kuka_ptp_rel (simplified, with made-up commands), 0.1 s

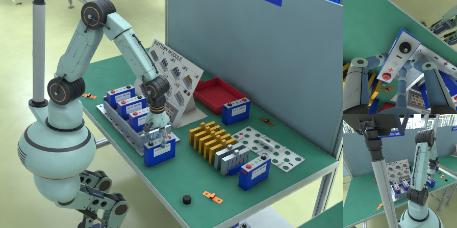R joints 58 15 119 13 42 -159, 199 -348 99, 0 0 -100, -2 100 0, 27, tips 0 -36 146, 7 12 141, -7 12 141. Torso joints 206. Base. Camera -495 -1528 1153, 45 70 -56, 84 -54 0

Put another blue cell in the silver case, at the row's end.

PTP_REL {A1 0.16, A2 -0.87, A3 -0.76, A4 -0.35, A5 1.63, A6 0.34}
GRIP(11.3)
SET_index({index_x 1.2, index_y -0.2, index_z 0.4})
SET_middle({middle_x -1.3, middle_y -1.2, middle_z 0.4})
